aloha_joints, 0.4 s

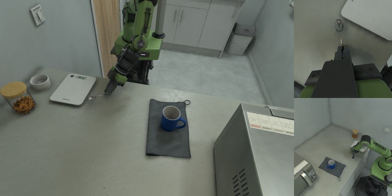R joints -27 52 -16 117 21 -2 67, 461 -27 52, 38 -45 -81, -76 -64 0, 7. Torso joints 313. Camera 1061 243 684, -69 -8 -72, -18 98 6
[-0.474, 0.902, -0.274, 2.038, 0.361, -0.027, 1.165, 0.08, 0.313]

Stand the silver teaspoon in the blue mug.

[-0.480, 0.874, -0.276, 2.034, 0.365, 0.003, 1.152, 0.00, 0.313]
